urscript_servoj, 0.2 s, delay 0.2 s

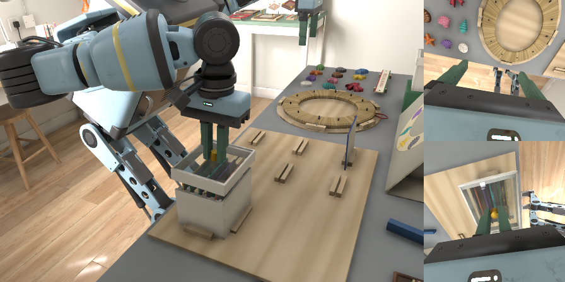R joints 140 68 -97 100 -81 101 -58, 488 -417 146, -4 -2 -100, -100 -1 4, 16. L joints 150 51 -97 109 -69 98 -122, 469 249 211, 0 0 -100, 0 -100 0, 110. Torso joints 328. Base. Camera 763 -897 474, -44 76 -48, 88 48 -5
servoj([2.4484, 1.1829, -1.6896, 1.7408, -1.4186, 1.7672, -1.0194]) # right
rq_move(217) # right
servoj([2.6179, 0.8884, -1.6950, 1.8941, -1.2027, 1.7124, -2.1267]) # left
rq_move(0) # left
set_torso([0.328])
set_base([0.000, 0.000, 0.0000])

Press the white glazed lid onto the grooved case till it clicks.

servoj([2.4383, 1.1883, -1.6915, 1.7405, -1.4241, 1.7572, -1.0262]) # right
rq_move(252) # right
set_base([0.000, 0.000, -0.0001])
